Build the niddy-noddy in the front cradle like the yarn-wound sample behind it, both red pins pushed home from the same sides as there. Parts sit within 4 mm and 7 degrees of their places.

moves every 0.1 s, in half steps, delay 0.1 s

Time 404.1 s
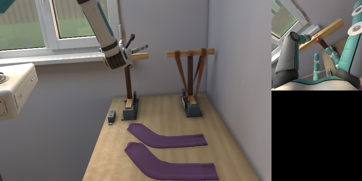C520 R481554523506518598499598482060t500462647i613463629m522531647r478531647l391464632e437450435

R494468466
R496480476
R497490488
hold
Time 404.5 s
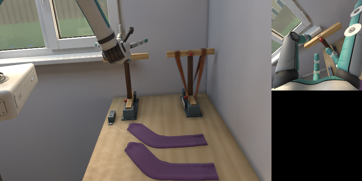C520 R480548516505518598499598482060t500462647i613463629m522531647r478531647l387464629e435446431

hold
hold
hold
hold
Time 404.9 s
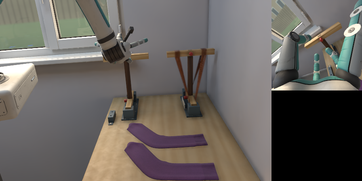C520 R480548516505518598499598482060t500462647i613464629m522531647r478531647l387464629e435446431

hold
hold
hold
hold
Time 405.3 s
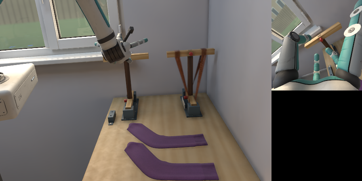C520 R480548516505518598499598482060t500462647i613464629m522531647r478531647l387464629e435446431

done
